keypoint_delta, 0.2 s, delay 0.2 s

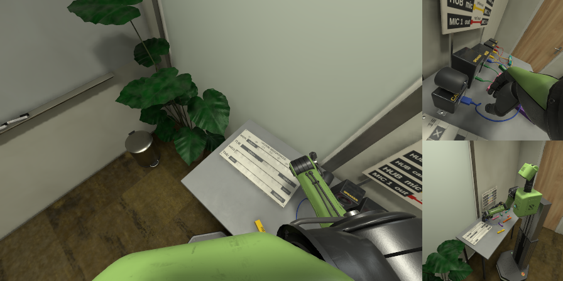R 432 751 207, 17 98 9, 69 -5 -72, 23, tips 15 28 125, 24 66 126, 7 66 126, -10 40 67. Base. Head -9 57. Camera 845, 0 84 54, 100 0 0

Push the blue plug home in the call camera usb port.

R518523516493501502498502495t500500500i500500500m500500500r500500500 B500500500 E501500
